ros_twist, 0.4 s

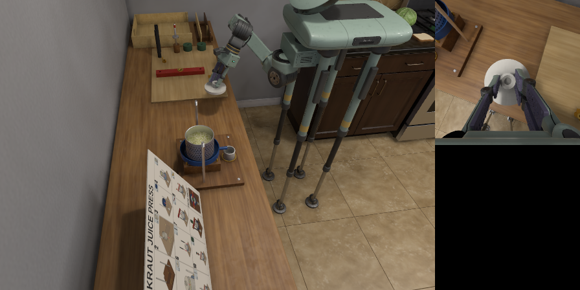R 575 84 175, 46 16 -87, 34 -94 1, 29. Base. Camera 743 1206 907, -11 -69 -71, -99 15 1

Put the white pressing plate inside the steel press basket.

twist: {linear: {x: 0.016, y: 0.226, z: 0.070}, angular: {x: 0.01, y: -0.01, z: 0.13}}
gripper: {position: 0.020}
cmd_vel: {linear: {x: 0.000, y: 0.000}, angular: {z: 0.000}}
